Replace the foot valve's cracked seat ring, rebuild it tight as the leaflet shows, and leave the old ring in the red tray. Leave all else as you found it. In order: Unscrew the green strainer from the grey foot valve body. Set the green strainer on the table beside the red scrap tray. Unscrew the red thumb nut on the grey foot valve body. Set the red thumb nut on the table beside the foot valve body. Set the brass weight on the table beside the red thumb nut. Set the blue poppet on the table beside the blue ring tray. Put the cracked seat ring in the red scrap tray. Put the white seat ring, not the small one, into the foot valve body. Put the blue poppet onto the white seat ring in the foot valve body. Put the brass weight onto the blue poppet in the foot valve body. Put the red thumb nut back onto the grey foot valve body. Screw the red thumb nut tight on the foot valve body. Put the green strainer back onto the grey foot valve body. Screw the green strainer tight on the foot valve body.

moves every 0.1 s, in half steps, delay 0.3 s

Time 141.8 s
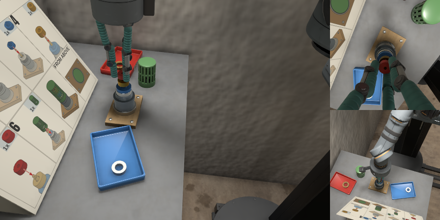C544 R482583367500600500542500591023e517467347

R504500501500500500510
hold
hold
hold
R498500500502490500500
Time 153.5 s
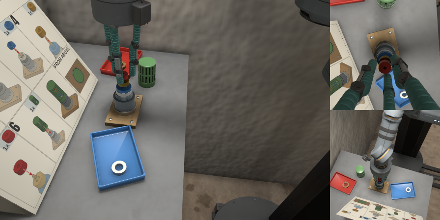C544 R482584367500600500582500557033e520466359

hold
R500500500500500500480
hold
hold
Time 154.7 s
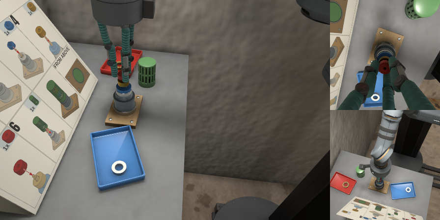C544 R482584367500600500560500580023e520466359

R500500500500608500500
R500500500500608500500
R500500500500610500500
R500500500500610500500
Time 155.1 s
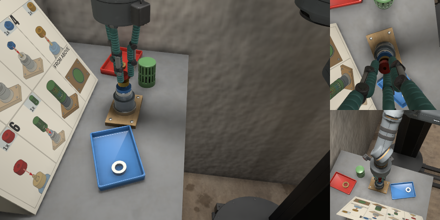C544 R482584367500600500599500515023e519466358

R500500500500610500500
R500500500500610500500
R500500500500608500500
R500500500500610500500
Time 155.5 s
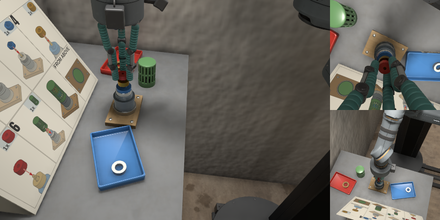C544 R482584367500600500579500438023e518465357

R500500500500610500500
R500500500500610500500
R502500500500610500500
R502500500500608500500
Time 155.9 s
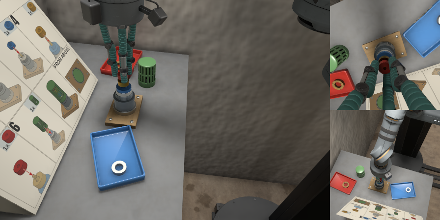C544 R482584367500600500509500400023e517465355

R502500500500610500500
R502500500500610500500
R502500500500610500500
R502500500500608500500
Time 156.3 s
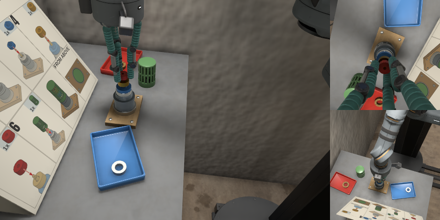C544 R482584367500600500434500425023e517465354

R502500500500608500500
R502500500500610500500
R502500500500610500500
R502500500500610500500e500500498
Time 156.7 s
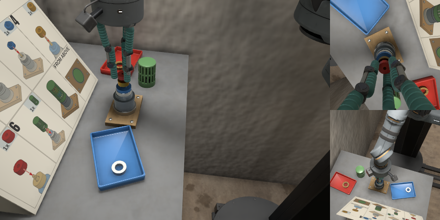C544 R482584367500600500400500498023e517465352

R502500500500608500500
R502500500500608500500
R502500499500610500500
R502500499500610500500
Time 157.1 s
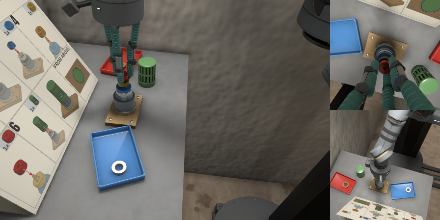C544 R482584367500600500430500572023e517466351

R502500499500610500500
R502500499500600500500
R502500499500564500500
hold
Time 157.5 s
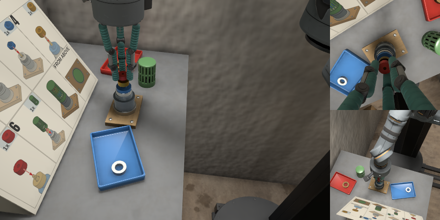C544 R482584367500600500505500600023e517467349

hold
R502500499500500500500
R502500499500500500510
hold
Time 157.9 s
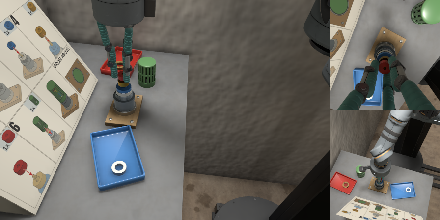C544 R482584367500600500542500591023e517467348

hold
hold
R498500500500492500500
R498500501500454500500
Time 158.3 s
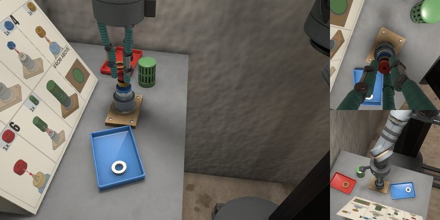C544 R482584367500600500543500590031e517467348

R500498502500412500500
R500500500500392500500
R500500500500390500500
R498500500500388500500
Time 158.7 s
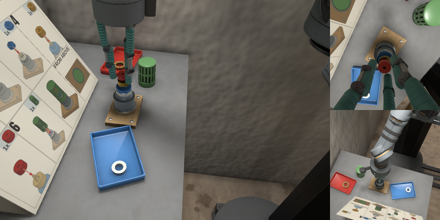C544 R482584367500600500520500598033e517466349

R498500500500398500500
R500500500500434500500
hold
R500500500500496500500
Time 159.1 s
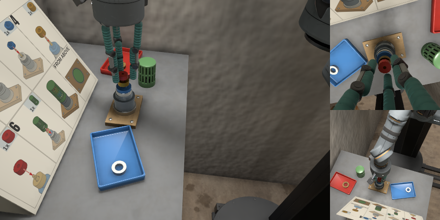C544 R482584367500600500442500581033e516466350

R500500500500500500480
hold
hold
hold
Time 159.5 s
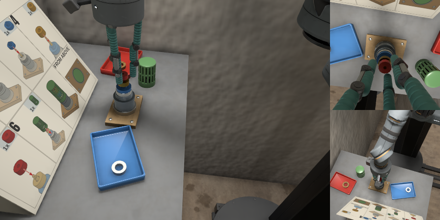C544 R482584367500600500427500569033e517466351

hold
hold
R500500500500508500500
R500500500500546500500
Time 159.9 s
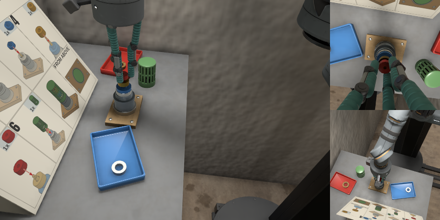C544 R482584367500600500427500569023e517466351

R500500500500588500500
R500500500500608500500
R500500500500612500500
R502500500500612500500
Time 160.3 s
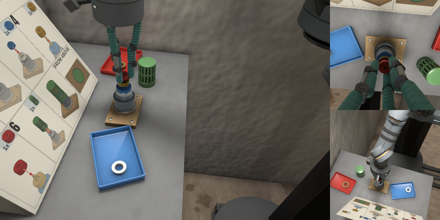C544 R482584367500600500445500584023e517466350

R502500500500604500500
R504500499500566500500
R502500499500526498500
hold
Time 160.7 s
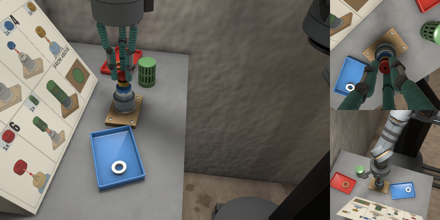C544 R482584367500600500524500597024e517467348

hold
R502500500500502500507
hold
R502500500500502500512
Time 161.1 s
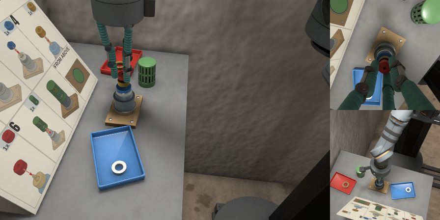C544 R482584367500600500542500591023e517467347

hold
R500500500500500500500
R498500500
hold
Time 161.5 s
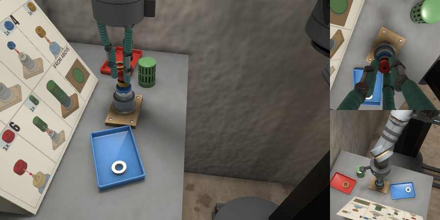C544 R482584367500600500543500590030e517467347

R500496502
R500492500
R500486500
R500480500
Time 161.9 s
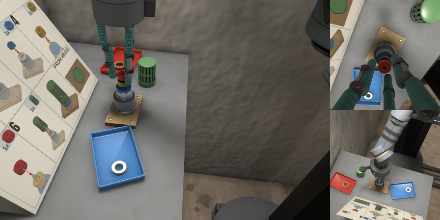C544 R482584367500600500542500591035e517467347

R500476502
R501474504500496500535
R504476507500472500500
R505482514500444500500
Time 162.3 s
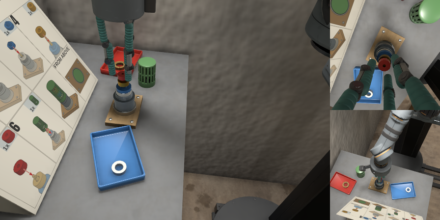C544 R482580367500600500542500591035e519465347

R507490520500418500500
R509494529500400500500
R512498536500392500500
R512500540500390500500
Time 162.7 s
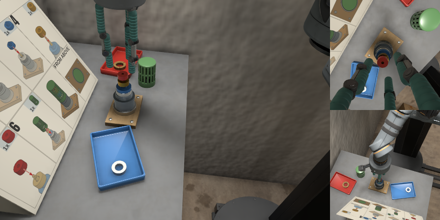C544 R483576369500600500515500599056e521462348

R514500543500390500500
R516500543500390500500
R516500543500390500500
R515500545500388500500
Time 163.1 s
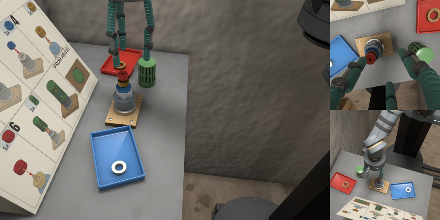C544 R486575377500600500439500579070e523462356

R515500545500388500500
R515500545500390500500
R514504543500390500500
R515510539500396500500
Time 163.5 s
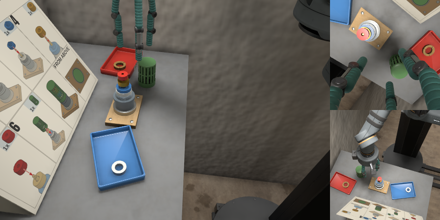C544 R490575386500600500400500508070e526461364

R512516534500418500500
R509522529500444500500
R507526522500472500500
R507528514
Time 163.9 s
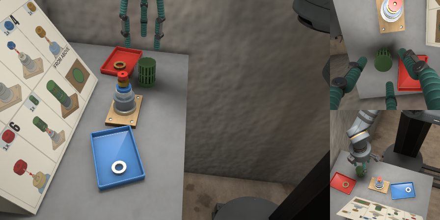C544 R493577395500600500424500435070e528463372

R502526509
R503524505
R501520502
R502518500
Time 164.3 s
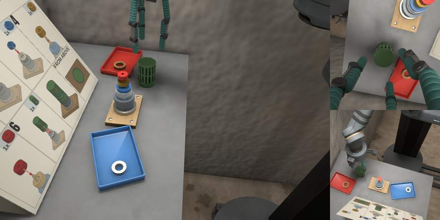C544 R495582400500600500437500422070e526466376

R500512500
R498506500
hold
R500502500
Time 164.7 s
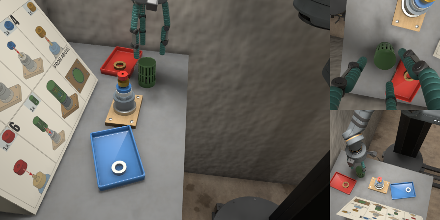C544 R495587400500600500437500422070e525468377

hold
hold
R500518500
R500538500
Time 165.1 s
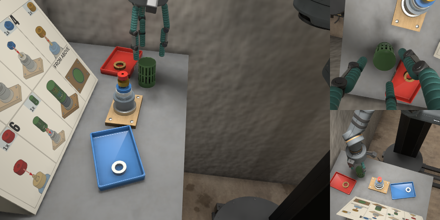C544 R495587400500600500437500422070e525468378

R500550500
R500552500
R502542500
R500524500
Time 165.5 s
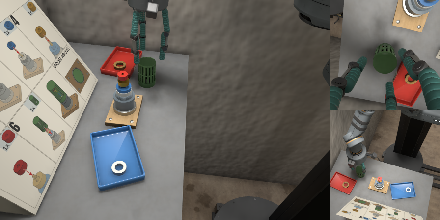C544 R495593400500600500437500422070e522473380

R500510500
hold
hold
R500500500500500500470
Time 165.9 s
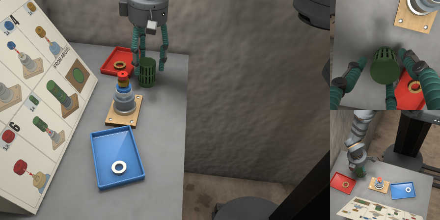C544 R495600400500600500437500422070e519477381

hold
hold
hold
hold
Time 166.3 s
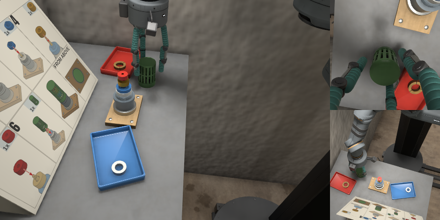C544 R495600400500600500437500422066e519477381

hold
hold
hold
hold
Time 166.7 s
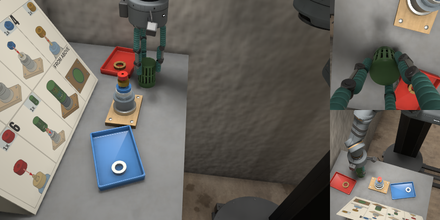C544 R495600400500600500437500422052e519477381

hold
R500490500
R500478500
R500460500
R500444498500496500500
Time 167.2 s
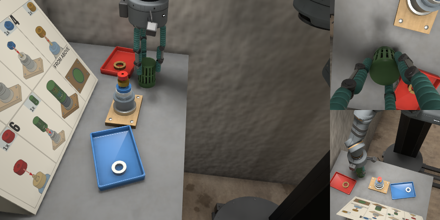C544 R495600400500600500437500422051e520476381

R500430500500474500500
R500422500500448498500
R500418500500422498500
R500418500500402500500
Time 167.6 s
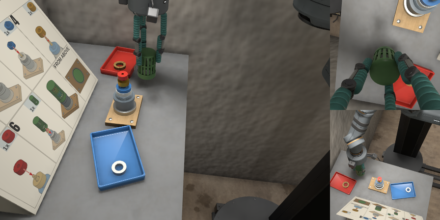C544 R495588400499600500444500417051e525469378

R498424493498394500500
R493432486499394498500
R487448468500396498500e520482485
R482464450500396498500
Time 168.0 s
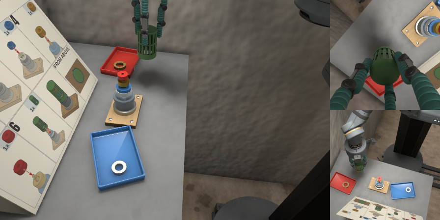C544 R495571399499600500508500400051e533460374

R477480434500392500500
R473494427498394500500
R470502422498396500500
R472502425500396500500
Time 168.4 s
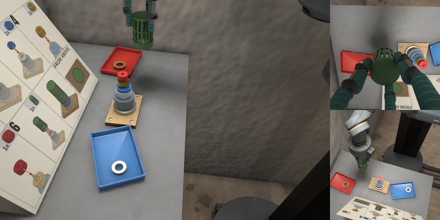C544 R491562390500600501577501436051e535456369

R476500432500394500500
R480500439500394500500
R485508455498396500500
R489518470498400500500
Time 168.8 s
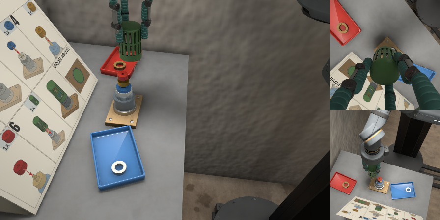C544 R485562374500600501600500510051e532457361

R495520488498422500500
R499518496500446502500
R500510500500474502500
R500502500500492500500
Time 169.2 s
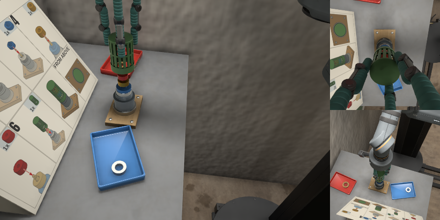C544 R482565367501600500569499572051e529459359

hold
R500500500500500500500
hold
R500502500
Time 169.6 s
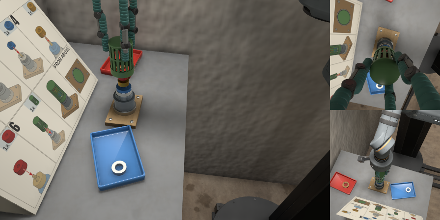C544 R482566367500600500560500580051e529459359

R500516500
R500534500
R500550500
R500558500
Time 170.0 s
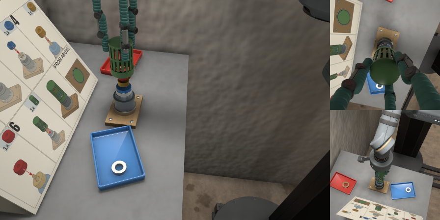C544 R482568367500600500560500580051e528460359

R500548500
R500532500
R502520500
R502516499
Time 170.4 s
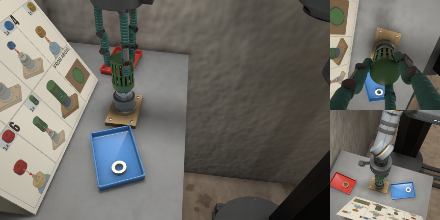C544 R482579367500600500560500580051e523465360

R500512500
R500512500
R500508500
hold
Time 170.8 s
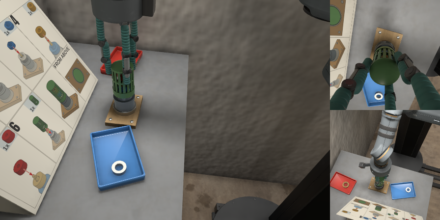C544 R482583367500600500560500580051e521466360

hold
R500504500500544500500
R500506500500590500500
R500506500500608500500
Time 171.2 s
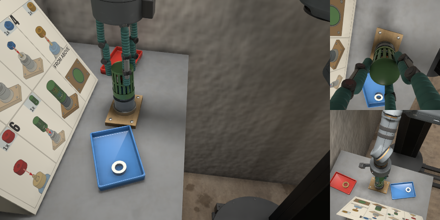C544 R482583367500600500560500580051e521467361

R500506500500610500500
R500506500500610500500
R500506500500608500500
R500506500500610500500
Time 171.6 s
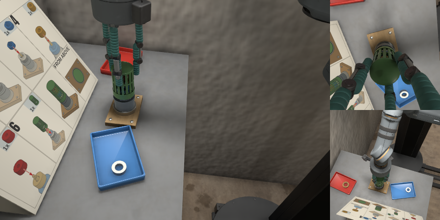C544 R482583367500600500598500519051e520466360

R500506500500610500500
R500506500500608500500
R500506500500610500500
R500506500500610500500
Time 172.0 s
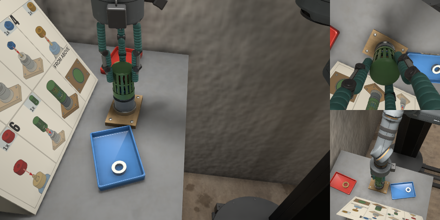C544 R482583367500600500582500443051e519466359

R500504500500610500500
R500504500500608500500
R500504500500608500500
R500504500500610500500
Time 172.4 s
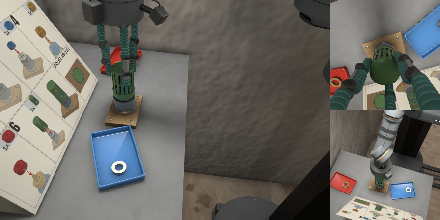C544 R482584367500600500515500401051e518465357

R500504500500610500500
R500504500500608500500
R502504500500608500500
R502504500500610500500
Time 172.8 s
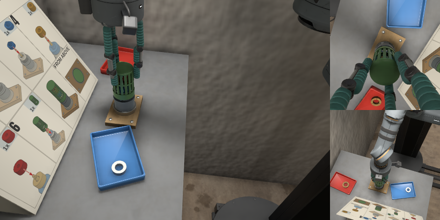C544 R482584367500600500439500421051e517465356

R502504500500610500500
R502504500500610500500
R502504500500608500500
R502506500500610500500
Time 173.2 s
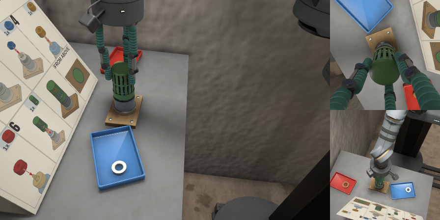C544 R482584367500600500400500490051e517465354

R502506500500610500500
R502506500500610500500
R502506500500610500500
R502506500500608500500
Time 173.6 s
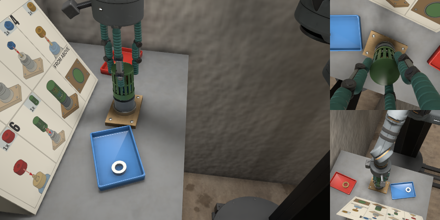C544 R482584367500600500424500565051e516465352

R502506500500608500500
R502506500500610500500
R502506500500604500500
R502504500500566500500
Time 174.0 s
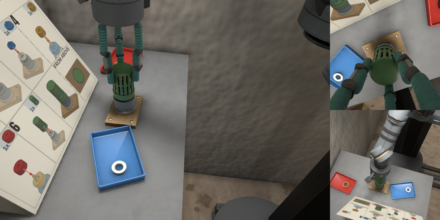C544 R482584367500600500494500600051e516466350

hold
hold
hold
R502502500500500500506
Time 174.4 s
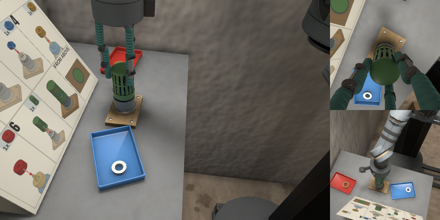C544 R482584367500600500542500591051e517467349

R502500500500500500510
hold
hold
hold
R500500500500494500500
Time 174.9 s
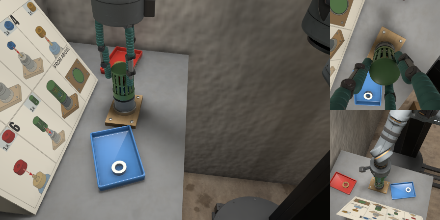C544 R482584367500600500542500591058e517467349

R500500500500456500500
R500500500500414500500
R500500500500394500500
R500500500500392500500
